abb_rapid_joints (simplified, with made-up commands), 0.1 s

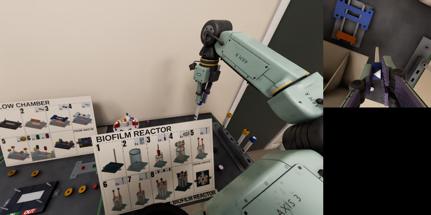R joints 72 115 -67 89 -64 111 -6, 663 -176 280, 0 -1 -100, 54 -84 1, 13. Torso joints 599. Base. Camera 243 -1 544, 80 0 -60, 0 -100 0
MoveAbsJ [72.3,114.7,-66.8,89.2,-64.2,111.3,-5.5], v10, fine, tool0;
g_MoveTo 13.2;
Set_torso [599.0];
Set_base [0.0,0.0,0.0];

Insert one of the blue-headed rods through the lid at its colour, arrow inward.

MoveAbsJ [66.8,116.4,-64.9,90.9,-60.9,111.6,-5.1], v400, fine, tool0;
g_MoveTo 0.3;
Set_base [-0.1,-0.1,0.0];
